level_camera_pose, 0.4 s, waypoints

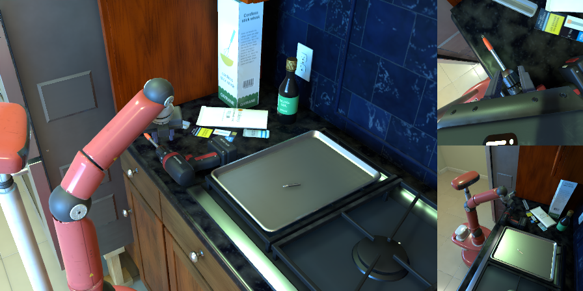R -168 778 1119, -6 90 43, 98 -3 20, 35. Camera 1770, 0 59 81, 100 1 0
R458694530494590543598497520035

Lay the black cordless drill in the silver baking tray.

R466692525522588542596489474053
